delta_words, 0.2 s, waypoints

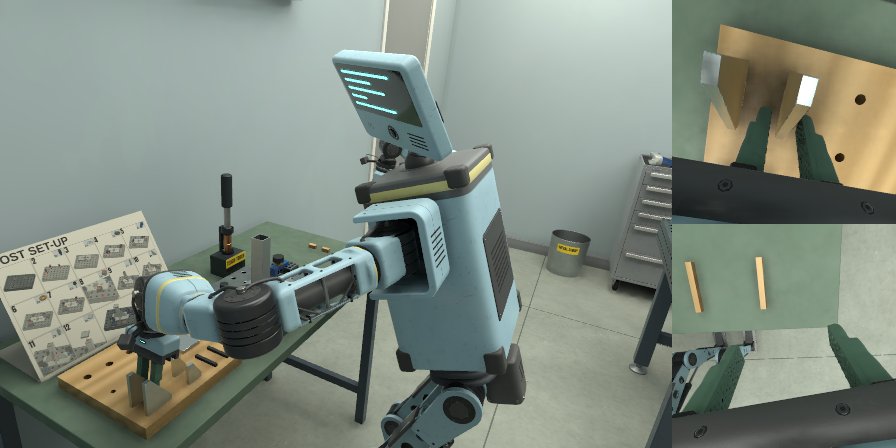R 178 514 1610, -14 99 4, 33 0 95, 79. L -353 694 810, -9 98 -17, -88 0 48, 24. Base. Camera 719, 2 35 94, 100 -6 0

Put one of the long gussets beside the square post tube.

R right 0 L down 2 B500500500
